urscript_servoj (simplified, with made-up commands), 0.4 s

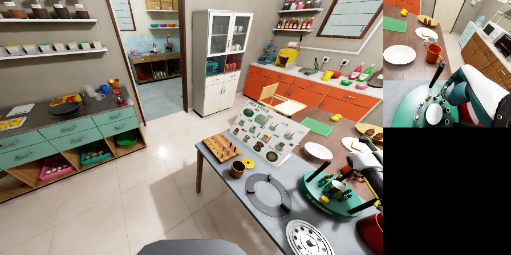R joints 14 62 62 27 -66 76, 380 -778 185, 22 0 -98, 1 -100 0, 0, tips 16 36 124, 16 57 125, 7 45 63, -10 43 56, -22 42 51. Torso joints 413. Base. Head -1 39. Camera 79 -9 727, 77 -1 -63, -2 -100 0
servoj([0.2494, 1.0773, 1.0836, 0.4759, -1.1475, 1.3344])
rq_move(255)
set_thumb([0.016, 0.036, 0.124])
set_index([0.016, 0.057, 0.125])
set_middle([0.007, 0.045, 0.063])
set_ring([-0.010, 0.043, 0.056])
set_little([-0.022, 0.042, 0.051])
set_torso([0.413])
set_base([0.000, 0.000, 0.0000])
set_head([-0.0150, 0.6805])

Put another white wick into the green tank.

servoj([0.2625, 1.0510, 1.0562, 0.4453, -1.1321, 1.3355])
rq_move(254)
set_thumb([0.017, 0.047, 0.120])
set_index([0.018, 0.046, 0.122])
set_middle([0.006, 0.045, 0.063])
set_ring([-0.010, 0.043, 0.055])
set_little([-0.021, 0.041, 0.052])
set_base([0.000, 0.000, -0.0002])
